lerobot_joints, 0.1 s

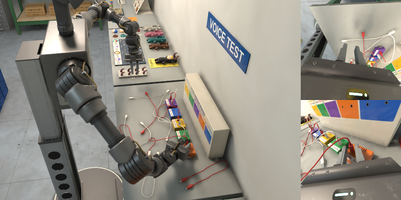R joints 42 46 -100 86 28 2 -120, 562 -209 52, 70 64 -31, 68 -74 0, 24. L joints 85 72 -108 114 -57 6 22, 391 391 151, -1 -35 -94, 95 -28 9, 24. Torso joints 841. Base. Camera 180 -1137 1086, 16 78 -60, 98 -20 0
{"right_j1.pos": 42.5, "right_j2.pos": 46.2, "right_j3.pos": -100.0, "right_j4.pos": 85.8, "right_j5.pos": 28.0, "right_j6.pos": 2.4, "right_j7.pos": -120.2, "right_grip.pos": 22, "left_j1.pos": 85.4, "left_j2.pos": 72.3, "left_j3.pos": -108.1, "left_j4.pos": 114.0, "left_j5.pos": -57.3, "left_j6.pos": 5.9, "left_j7.pos": 22.0, "left_grip.pos": 22, "t1.pos": 841.5, "forward.pos": 0.0, "left.pos": 0.0, "turn_left.pos": 0.0}

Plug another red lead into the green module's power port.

{"right_j1.pos": 42.4, "right_j2.pos": 49.1, "right_j3.pos": -100.4, "right_j4.pos": 89.1, "right_j5.pos": 28.2, "right_j6.pos": 2.3, "right_j7.pos": -120.6, "right_grip.pos": 22, "left_j1.pos": 86.8, "left_j2.pos": 72.9, "left_j3.pos": -107.4, "left_j4.pos": 115.2, "left_j5.pos": -59.0, "left_j6.pos": 6.4, "left_j7.pos": 22.9, "left_grip.pos": 22, "t1.pos": 841.6, "forward.pos": 0.0, "left.pos": 0.0, "turn_left.pos": 0.0}
